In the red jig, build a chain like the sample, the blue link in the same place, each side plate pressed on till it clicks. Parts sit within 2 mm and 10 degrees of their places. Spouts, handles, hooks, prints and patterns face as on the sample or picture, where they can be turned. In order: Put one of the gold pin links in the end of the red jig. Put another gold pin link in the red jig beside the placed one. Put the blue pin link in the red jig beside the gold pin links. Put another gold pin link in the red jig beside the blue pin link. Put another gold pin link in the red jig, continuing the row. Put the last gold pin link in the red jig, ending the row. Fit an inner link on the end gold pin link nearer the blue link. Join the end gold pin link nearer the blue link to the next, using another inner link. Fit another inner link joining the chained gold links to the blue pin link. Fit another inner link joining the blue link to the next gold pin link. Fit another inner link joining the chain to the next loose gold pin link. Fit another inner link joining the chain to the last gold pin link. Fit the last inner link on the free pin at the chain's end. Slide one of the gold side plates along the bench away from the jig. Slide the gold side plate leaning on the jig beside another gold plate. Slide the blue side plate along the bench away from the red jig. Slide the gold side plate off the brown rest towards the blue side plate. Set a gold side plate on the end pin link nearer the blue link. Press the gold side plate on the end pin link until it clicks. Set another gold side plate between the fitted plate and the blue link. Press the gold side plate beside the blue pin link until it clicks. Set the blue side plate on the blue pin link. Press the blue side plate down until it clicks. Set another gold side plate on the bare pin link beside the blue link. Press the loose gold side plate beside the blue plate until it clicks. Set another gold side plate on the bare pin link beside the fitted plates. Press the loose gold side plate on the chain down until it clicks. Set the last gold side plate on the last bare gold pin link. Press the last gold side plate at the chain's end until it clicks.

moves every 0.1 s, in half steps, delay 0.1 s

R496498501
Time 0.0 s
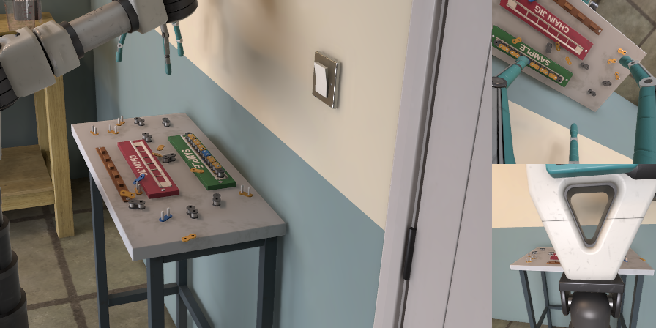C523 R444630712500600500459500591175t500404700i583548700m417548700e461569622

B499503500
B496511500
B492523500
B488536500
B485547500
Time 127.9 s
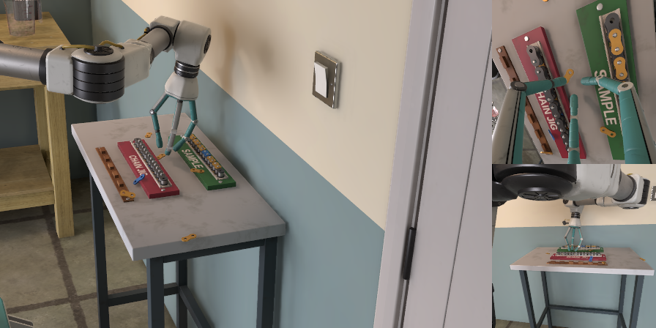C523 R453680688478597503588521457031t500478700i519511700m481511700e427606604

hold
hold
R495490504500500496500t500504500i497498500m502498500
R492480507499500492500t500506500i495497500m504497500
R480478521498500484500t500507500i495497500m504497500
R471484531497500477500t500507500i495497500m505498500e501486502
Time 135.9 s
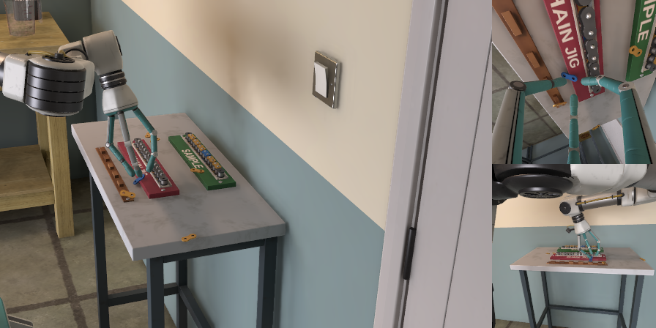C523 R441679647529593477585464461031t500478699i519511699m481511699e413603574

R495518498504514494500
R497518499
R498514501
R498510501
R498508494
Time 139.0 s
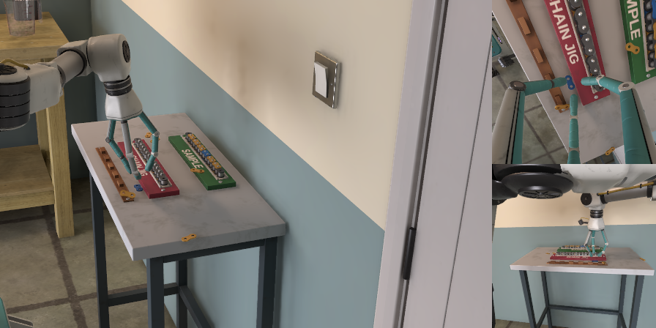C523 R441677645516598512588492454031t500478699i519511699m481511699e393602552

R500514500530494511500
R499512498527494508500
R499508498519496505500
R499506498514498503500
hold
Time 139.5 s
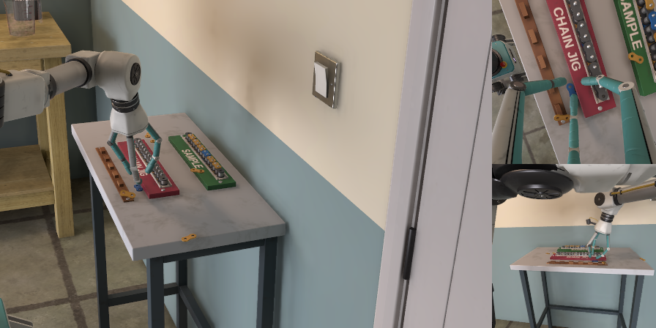C523 R441680646506594534590509458031t500478699i519511699m481511699e384602545

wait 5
R496498501
hold
hold
R496504500501498502500
R496510500
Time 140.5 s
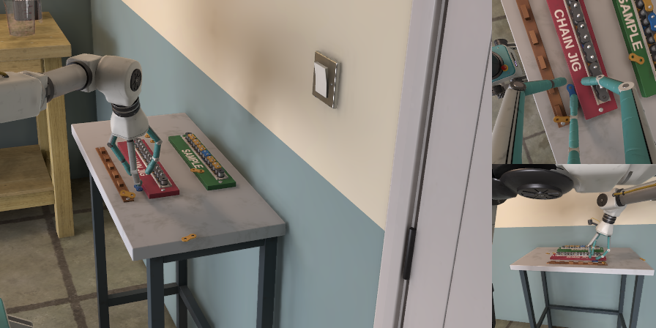C523 R441681646506593537590511458031t500478699i519511699m481511699e384602545

R496514500
R496512501
R496508501
R496504501
R500502494
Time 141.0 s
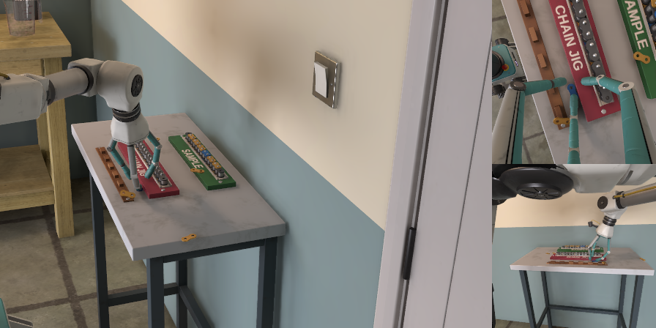C523 R440683646505593537591512459030t500478699i519511699m482510699e384602545

R503500486
R508500473m498501501
R512500461m497502501
R516500448
R521498440m496502501
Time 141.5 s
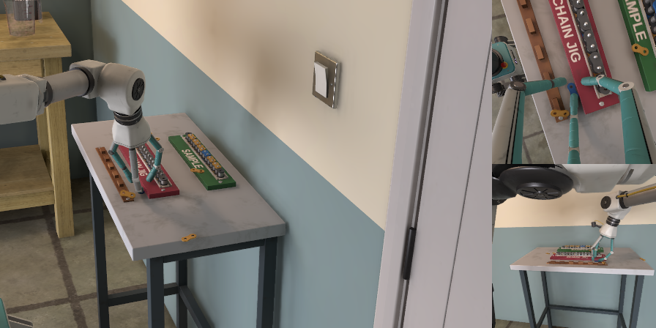C523 R442684640505593537591512459029t500478699i519511699m484510698e381602543

R524498432m495503502
R529498428e471500486
R536500429m495503502e478502489
R543500435m494503502e490504497
R554500452
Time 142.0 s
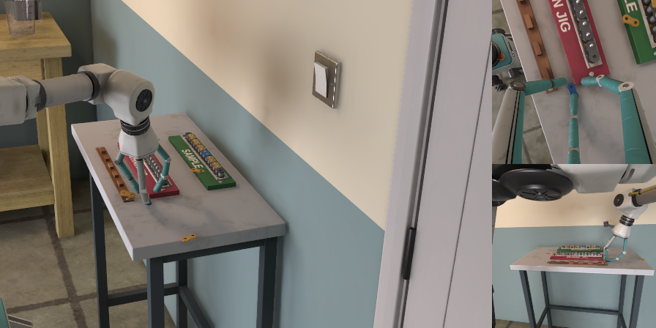C523 R449683625505593537591512459029t500478699i519511699m483510699e376601541

R562500471
R559500491m493504502
R555500502m493505503
R542500507
R531498507m493506503
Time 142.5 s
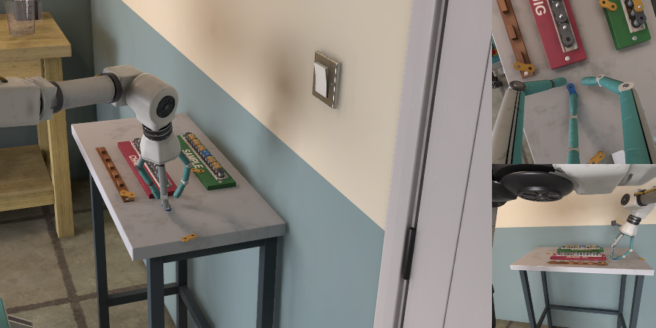C523 R461683622504593537591512459030t500478699i519511699m482509699e382602544

R517494506
R509486505m493506502
R501476504m493505502
R500468504
R497472503m501499499
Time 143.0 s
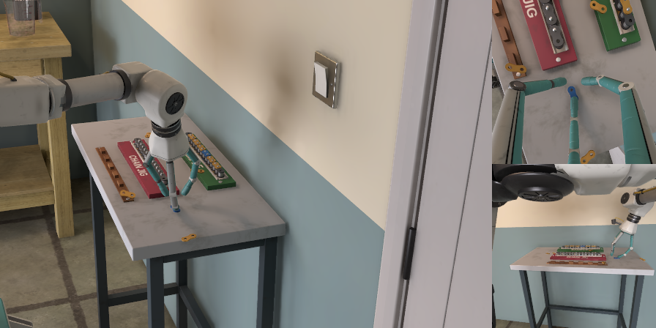C523 R464681622505593537591512459036t500478699i519511699m475515701e384602545

Rm505497498
Rm505496498
Rm504497499
hold
hold
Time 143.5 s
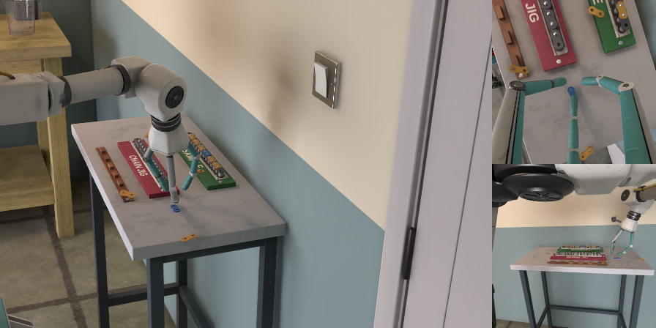C523 R464679622505593537591512459031t500478699i519511699m481511699e384602545

R496486501
R493476503
R477468512497500499500
R456468520496500500500
R433474531494500500500
R417480540494500500500
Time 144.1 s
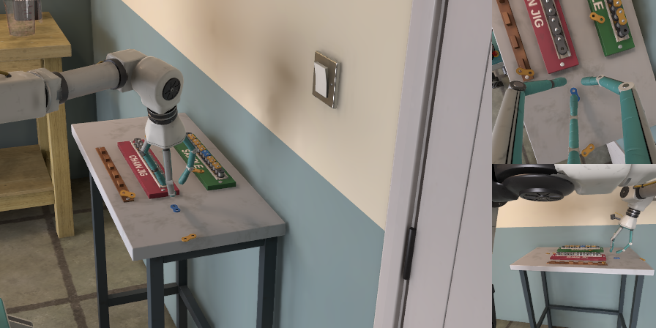C523 R460674624505593536591511459031t500478699i519511699m481511699e381601544

R406492544492500501500
R404500545492500501500
R416514538
R434522529494500502500
R458528519496500501500
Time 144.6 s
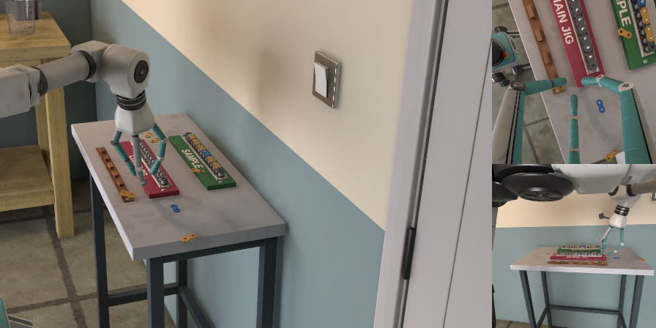C523 R443674632505595531590509458031t500478699i519511699m481511699e378601542

R477526512
R491518506
hold
hold
hold
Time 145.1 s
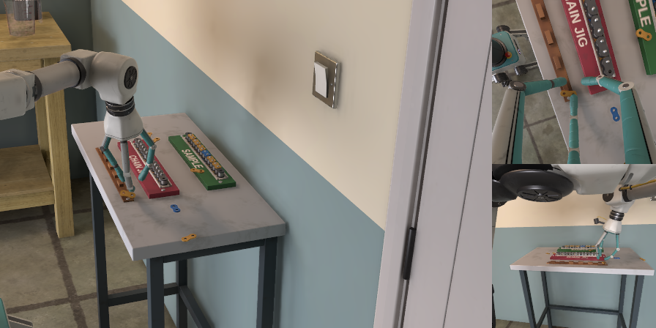C523 R438679634504595529590509458031t500478699i519511699m481511699e377601541

R496498501
hold
R496502501
R498508501
R497512499498500501500
R498514501
R496512501
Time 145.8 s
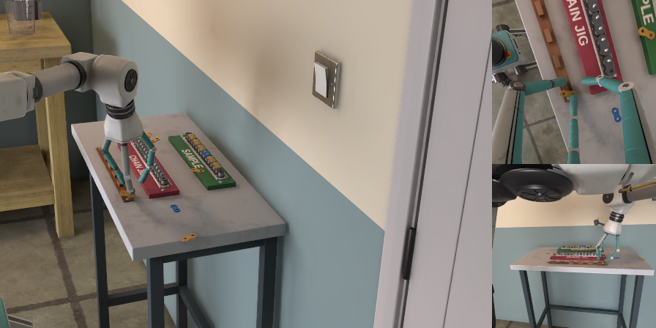C523 R438681633504596529590509458031t500478699i519511699m481511699e378601542

R496508501
R500506500
R505508496
R516510491
R527512487m498502501
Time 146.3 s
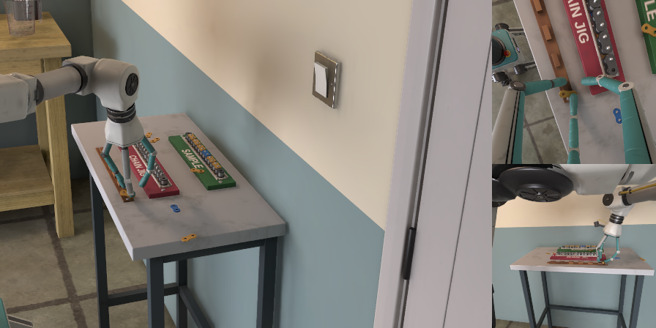C523 R439683633504596529590509458028t500478699i519511699m484507698e378602542

R537510479m496504502
R544508469m495504502
R545506462499500498500t500503500m499501500
R537502459i499505501m501500500
R530502462i499506502m501499500
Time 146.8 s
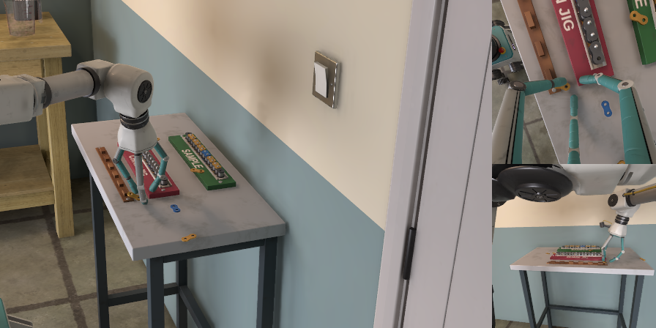C523 R448684627504596529591509458031t500478699i520507698m481512699e379602542

R520502468i499506502
R513494478i500501500
R504488488i500499499m497502501
R500478496
R498468501i500499500m499501500
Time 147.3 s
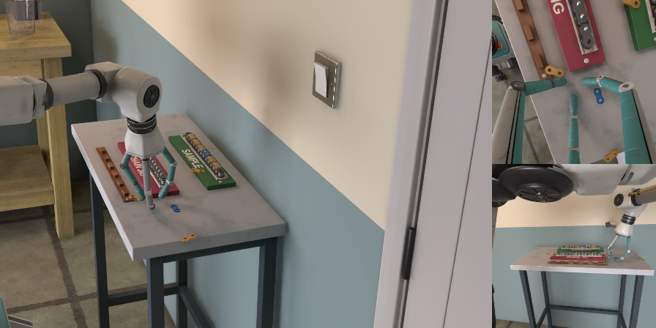C523 R451684622504596529590509458031t500479699i519512699m481511700e379602542

R497468503
hold
R497488503
R498494501
hold
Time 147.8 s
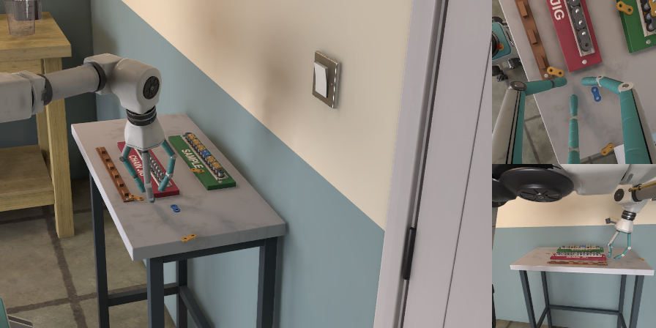C523 R451679622504596529590508458031t500479699i519511699m481511700e378601542

hold
R496492501498500501500
R497486503496502500500
R495482509490506502500
R493484514486508502500
R487488520477512501500
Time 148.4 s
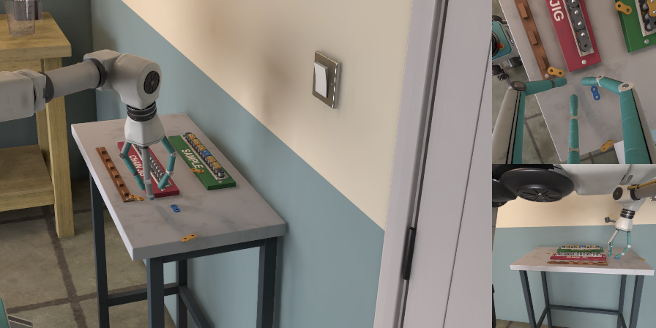C523 R450677623504597524589507456031t500479699i519511699m481511700e380601543

R484496524472514500500
R484504524470516499500
R487512520471518499500
R489516515474516500500
R494516511478514498500
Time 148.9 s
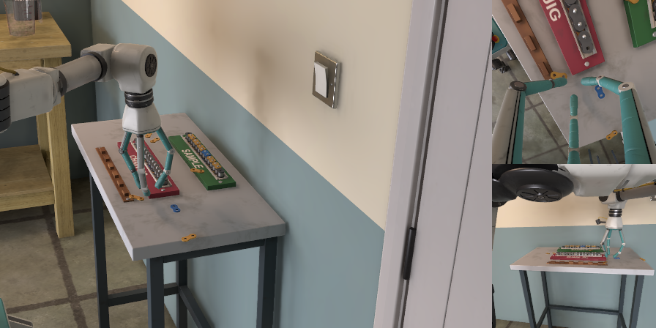C523 R448679626506600504584497445031t500479699i519511699m481511700e389603549

R495512509482510499500
R496508506487506499500
hold
hold
hold
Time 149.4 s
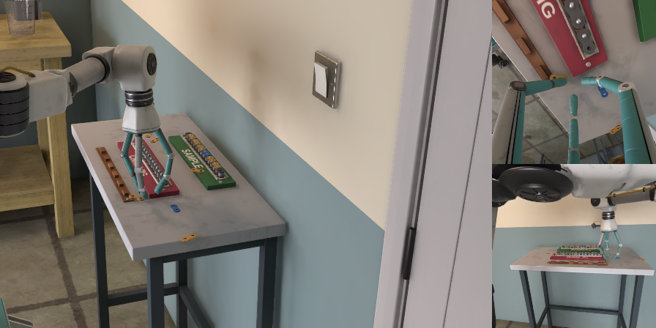C523 R448681626506600495581492442031t500479699i519511699m481511700e394605552

R498506501
R498512501499500498500
R498516501
R496516501
R496512501
R498508501
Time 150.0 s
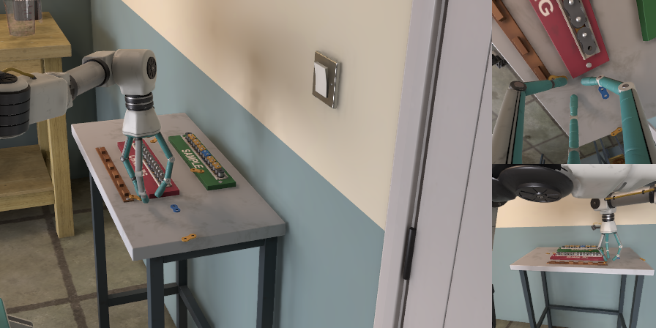C523 R448684626507600494581491442031t500479699i519511699m481511700e394605553

R505504496t500499500
R513504488
R522504478t500499501
R528504467
R532506457
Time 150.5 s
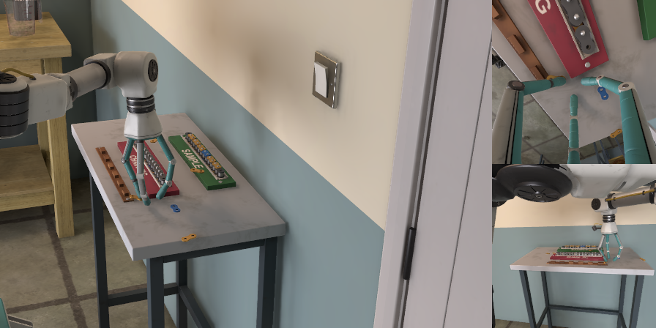C523 R449684625507600495581492442034t500475699i519511699m481511700e394605552

R531506453t500506500
R525506455t500508499
R518504465
R507496480
R503488490t500499501
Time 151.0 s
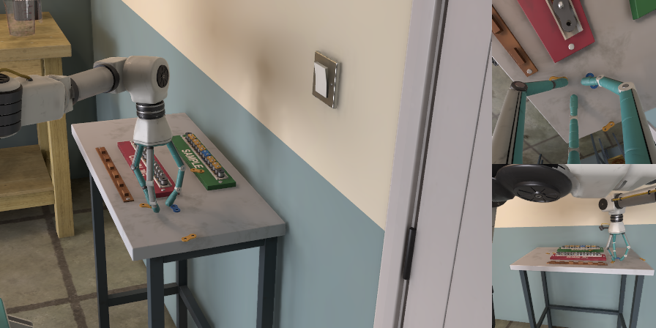C523 R455685616507600495581492442029t500481699i519511699m481511700e391605550

R499476496t500498501
R498466501
R496470501t500498500
hold
hold
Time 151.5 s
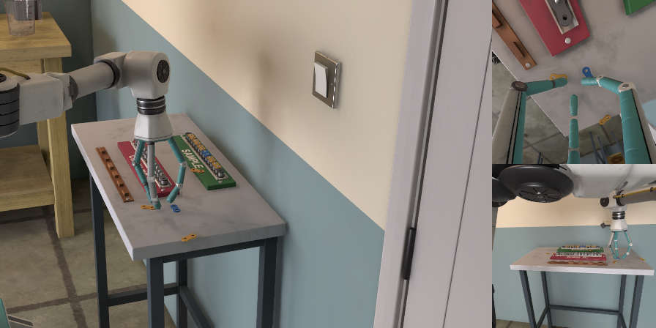C523 R456681615507600494581491442031t500479700i519511699m481511700e391604550

hold
hold
R498486501501500502500
R502474495
R512464476502500506500
R524464452503500507500
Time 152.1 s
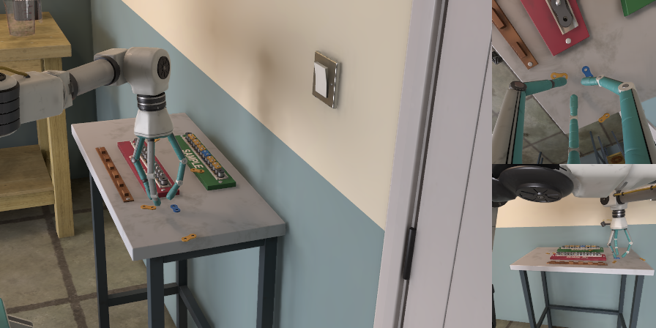C523 R456679615506600495581492442031t500478700i519511699m481511700e391604550

R537470425504502511500
R547480403505502513500
R555492390505500513500
R555506390505500513500e504494500
R546520406504500511500
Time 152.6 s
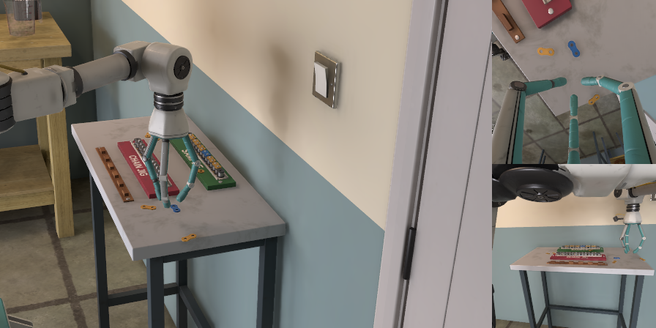C523 R465674598497600499581501442031t500478700i519511699m481511700e389602549

R536532428504500509500
R521538455503500507500
R509534479
R502522495
hold
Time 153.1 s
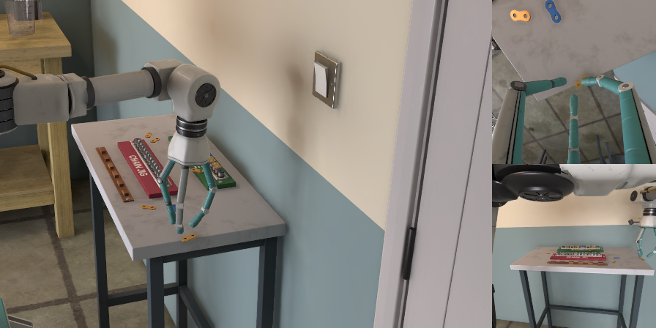C523 R471681586491600502581508442031t500478700i519511699m481511700e391603550

hold
hold
hold
R496504500
R494510500
R494514500
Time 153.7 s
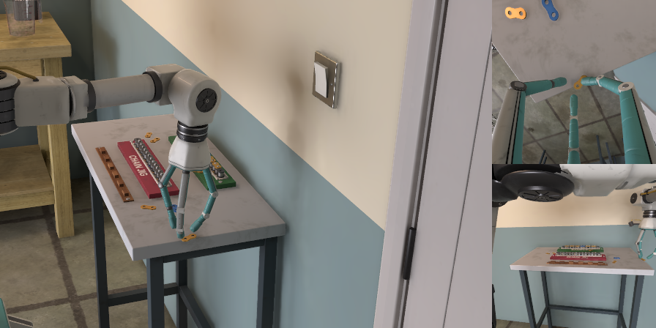C523 R471683586491600501581508442031t500478700i519511699m481511700e391603550

R496512501
R499508503
R497504503
R495502509
R493502516
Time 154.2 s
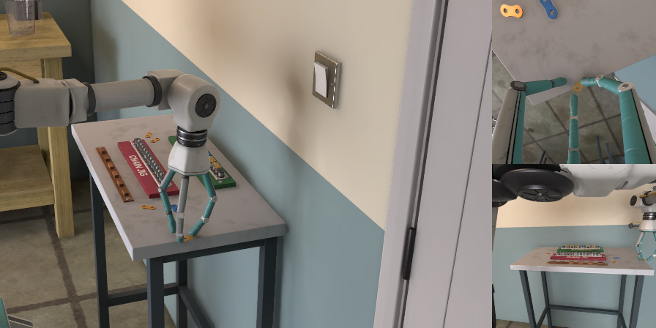C523 R471685586491600501581508442030t500478700i517510699m481511700e391603550

R493500526i502501501
R493500535i503501502
R490500545i504502502
R487500548
R487500548i505502502
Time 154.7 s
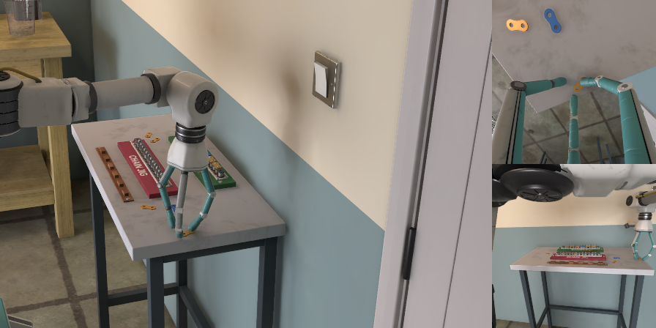C523 R469685593492600501581508442030t500478700i517510699m481511700e393604551

R488502546
R492502538
R492500529i505502501
R494494517
R496488510i505502502
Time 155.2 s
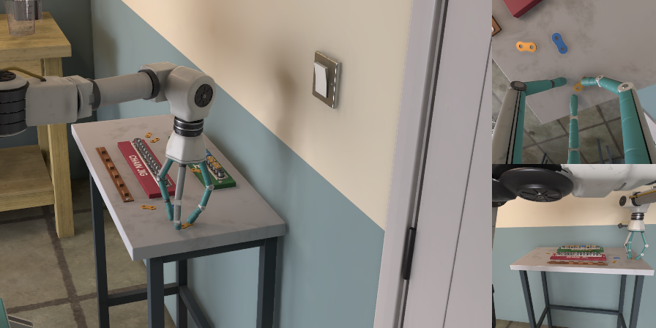C523 R468685600492600501581508442032t500478700i519511699m481511700e394604553

R496476506i504501501
R497468503i500499500
R496472501i497499499
hold
hold
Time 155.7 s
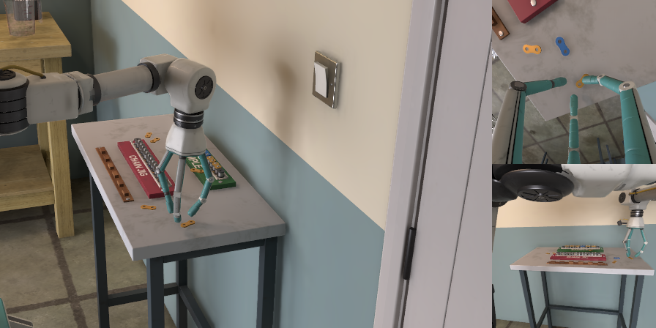C523 R468680600491600501581508442032t500478700i520512700m481511700e394604553

hold
R496482501i499499500
R496468501
R496452501499500496500
R496446501496500491500
R494448502497500486500
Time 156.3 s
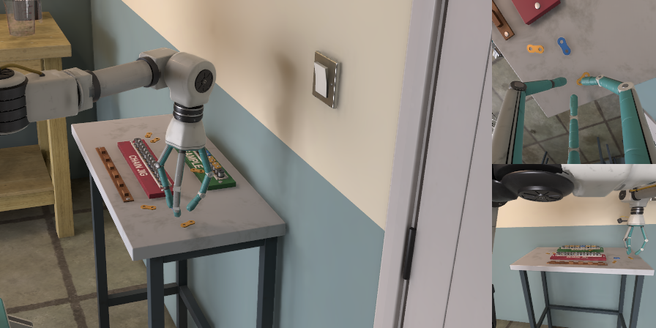C523 R468676600492600501581507442031t500478700i519511700m481511700e394603552

R494456502498500486500
R494470502498500490500
hold
R496492501499500498500
hold
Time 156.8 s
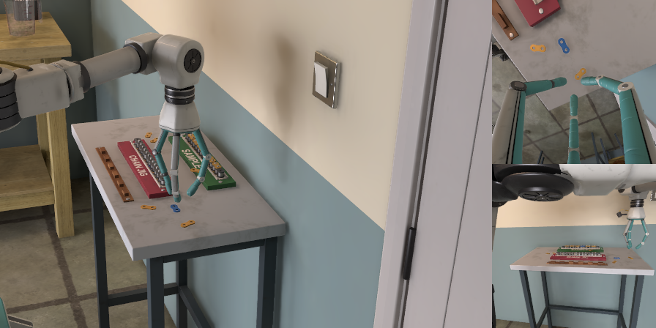C523 R468669600500600499581500442031t500478700i519511700m481511700e391602550

hold
R496498501
Rt500496501i503502501m497502501
Rt500478505i519511505m482511505
Rt500453505i541524505m459524505
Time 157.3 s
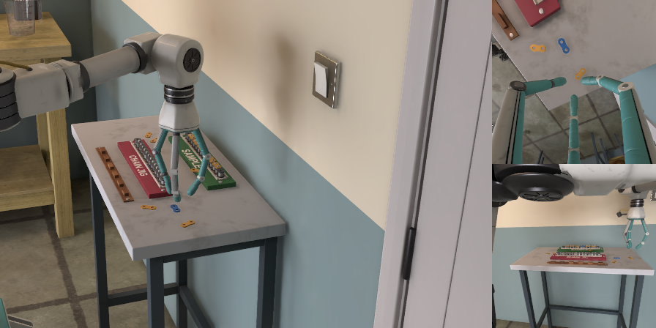C523 R468669600500600500581500442045t500470702i525514702m475515702e391602550

Rt500444500i549529500m452528500
Rt500452495i544526495m456525495
Rt500473494i526515494
hold
Rt500497499
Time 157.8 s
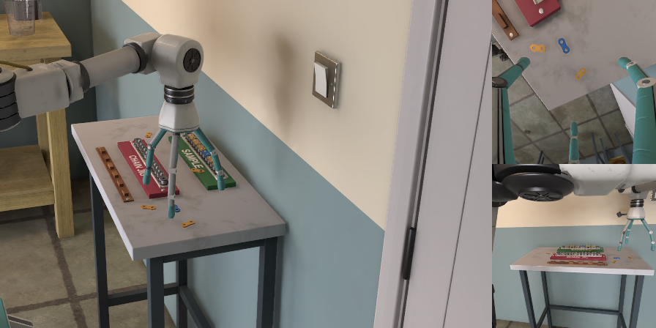C523 R468669600500600500581500442175t500405700i582548700m418547700e391602550

hold
R498496501t500507500i495497500m504498499
R498494501500498500500t500513500i490494500m509495499
R498490501t500512500i490494500m509495500
R498490501500496500500t500512500i491494500m510494500
R499490503t500512500i490494500m510494500
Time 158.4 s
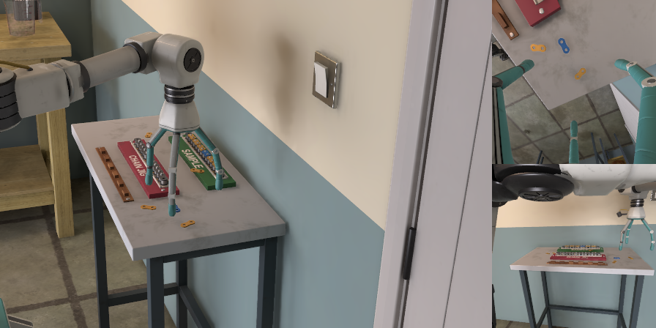C523 R468668600500600500582500442155t500417699i573542700m426543700e391602550

R499490503500496500500t500512500i490494500m510494500
R500490504500494500500t500512500i490495500m510494500
R501492504500492500500t500512500i490495500m510494500
R504494505499490498500t500512500i490494500m510494500
R504494505499490498500t500512500i490494500m510494500
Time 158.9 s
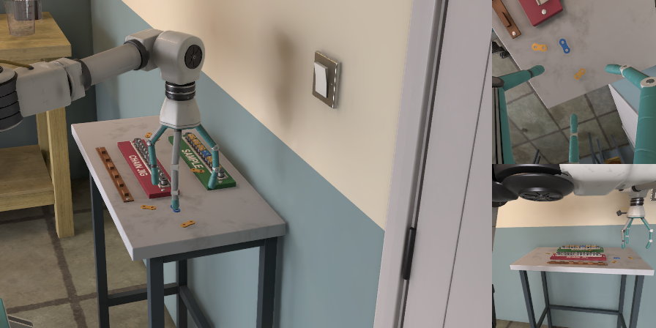C523 R469667601500600500584500446116t500438699i557533700m443533700e392601551

R504496505500490500500t500512500i490494500m510494500
R503500503500488500500t500512500i490494500m510494500
R501506504500486500500t500512494i490494500m510494500
R501510504500484500500t500512484i490494496m510494495
R500512504500484500500t500512473i490494486m510494485
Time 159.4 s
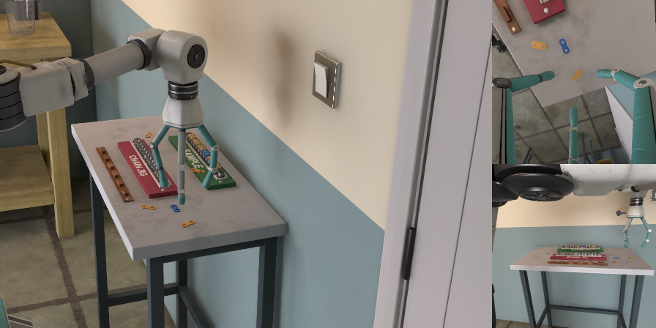C523 R470668601500600500588500453078t500459696i541524700m459523699e393602551

R500512504500484500500t500512475i490494476m510494475
R499518503500480500500t500511485i490494473m510495474
R501528502500470500500t500510495i491495482m509495483
R501538502499462498500t500506499i491495492m509495493
R501544502499456498500i499499498m501499498e503502501
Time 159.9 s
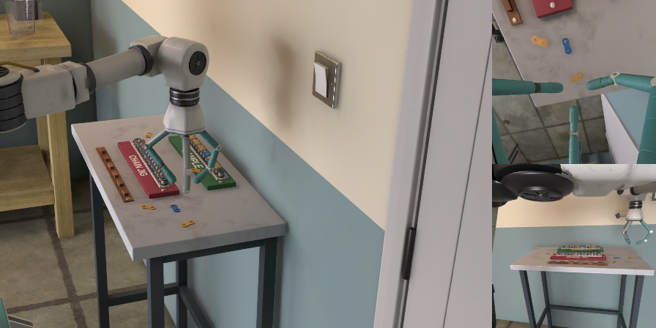C523 R471672602500600500595500468037t500478667i523513668m477513668e393603552

R499544503499454498500t500503499i498499499m502499499
R498542501500452500500t500499500i500500501m500500501
R496544501500454500500t500502499i496498499m504498499
R496544501500456500500
R498538501500460500500t500500501i499500500m501500500
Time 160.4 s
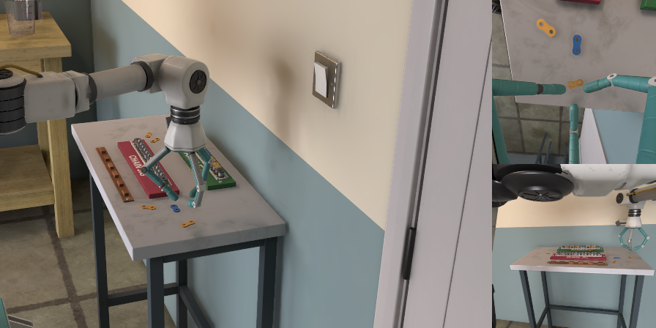C523 R471681602500600499600500498031t500479667i520511667m480511667e394603552

R498532501502466499500i500500501m500500501
R498524501502472499500
R496518501500480500500
R496510501500488500500
hold
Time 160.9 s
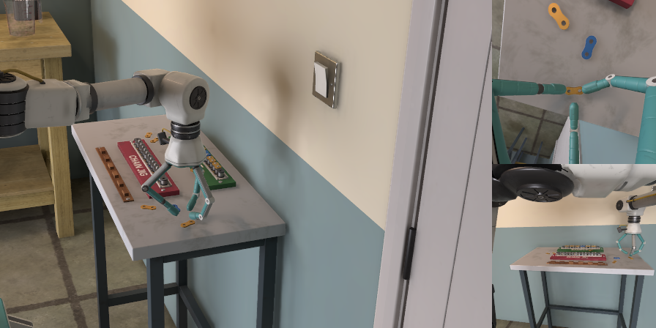C523 R471689602500600500597500523029t500480668i518511667m482511667e394605552

hold
hold
R498504501
R498512501
R498518501
R496520501
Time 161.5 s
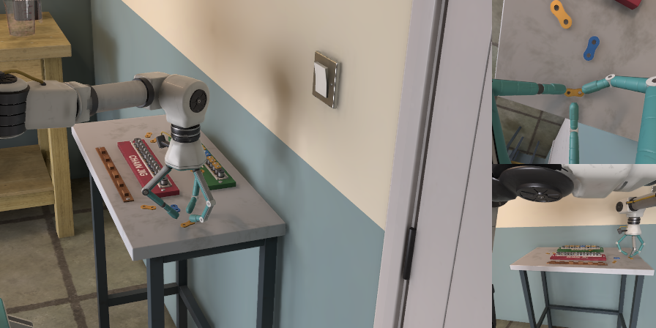C523 R471691602500600500597500524029t500480668i518511667m482511667e394605552

R496516501
hold
R498502501
hold
hold
hold
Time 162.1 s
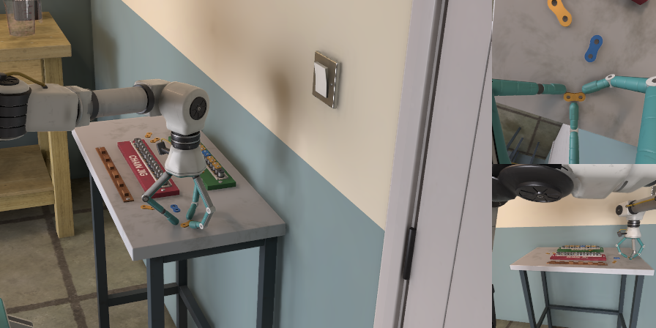C523 R471694602500600500597500524029t500480667i518510667m482511667e394606553

Rt500503500i498499500m502499500
Rt500505500i496498500m504498500
Rt500505500i496498500m504498500
Rt500505500i496498500m504498500
Rt500505500i496497500m504497500
Rt500505500i496497500m504497500
Rt500500501i499500500m500499500
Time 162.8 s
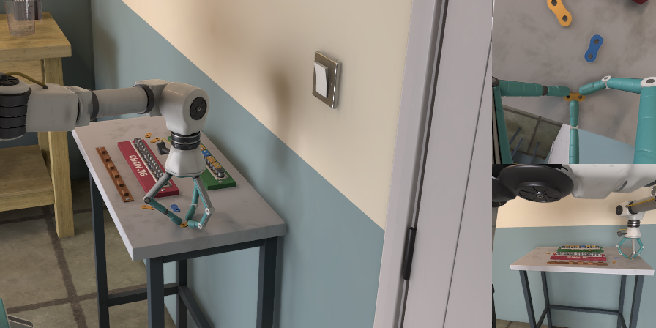C523 R471693602500600500597500524016t500487668i513507668m487508668e394606553

Rt500501498i498500498m502498498
Rt500501498
R496488501499498498500
R496476501499494498500
R495460504499486498500
